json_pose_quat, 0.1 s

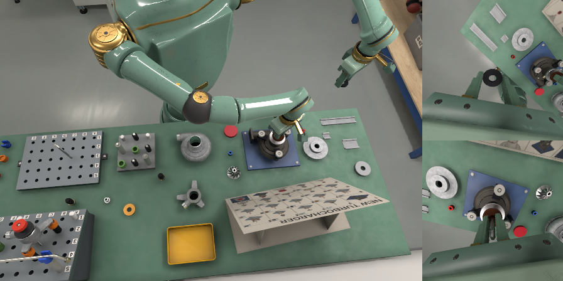R 482 113 141, 0 0 -100, -1 -100 0, 14. L 480 375 254, -1 0 -100, 1 -100 0, 40. Base. Camera 683 -345 1014, -33 25 -91, 58 81 1
{"right": {"position": [0.482, 0.113, 0.141], "rotation": [0.000, 1.000, -0.003, 0.001], "gripper": 0.014}, "left": {"position": [0.480, 0.375, 0.254], "rotation": [0.001, 1.000, 0.006, -0.004], "gripper": 0.040}, "base": [0.000, 0.000, 0.000]}

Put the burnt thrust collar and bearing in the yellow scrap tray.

{"right": {"position": [0.482, 0.112, 0.173], "rotation": [-0.001, 1.000, -0.003, 0.000], "gripper": 0.000}, "left": {"rotation": [0.001, 1.000, 0.006, -0.003], "gripper": 0.029}}
